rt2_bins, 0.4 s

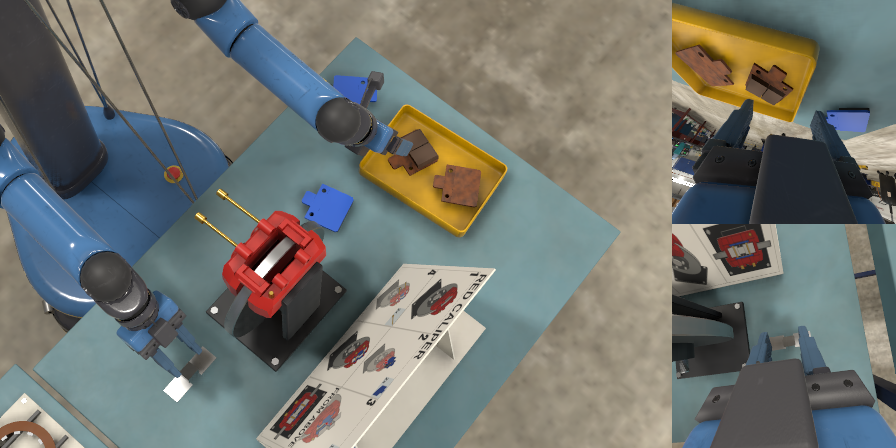R 563 -245 125, 57 1 -82, 0 -100 0, 40. L 555 318 78, 15 51 -85, -98 -2 -18, 84. Base. Camera 950 -411 1716, -20 30 -93, 77 64 4

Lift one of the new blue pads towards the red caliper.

0 128 128 128 128 128 128 145 112 134 128 108 108 181 0 128 128 128
